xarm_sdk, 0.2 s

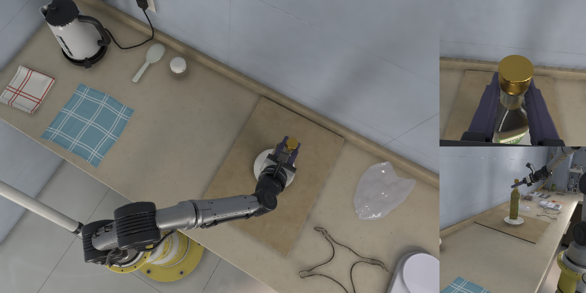R 496 -299 280, 87 0 -50, 0 -100 0, 27. Camera 170 -264 1138, 24 15 -96, 51 -86 -1
arm.set_servo_cartesian([496.2, -299.1, 280.3, 179.9, -60.3, 0.2])
arm.set_gripper_position(282)

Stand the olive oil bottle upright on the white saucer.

arm.set_servo_cartesian([495.7, -298.9, 282.3, 179.8, -60.3, 0.4])
arm.set_gripper_position(0)
